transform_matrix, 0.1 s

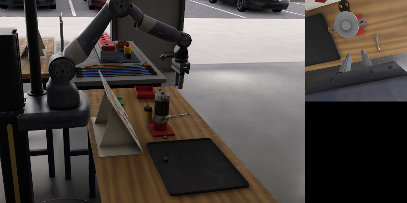R 609 8 233, -1 1 -100, -5 100 1, 32. Base. Camera 40 -1538 783, 26 90 -36, 97 -26 4
matrix: -0.999 -0.053 -0.006 0.609 -0.053 0.999 0.009 0.008 0.006 0.009 -1.000 0.233; gripper: 0.032
base: 0.000 0.000 0.000

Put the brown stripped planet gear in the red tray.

matrix: -0.999 -0.045 -0.013 0.586 -0.045 0.999 0.002 -0.041 0.013 0.002 -1.000 0.234
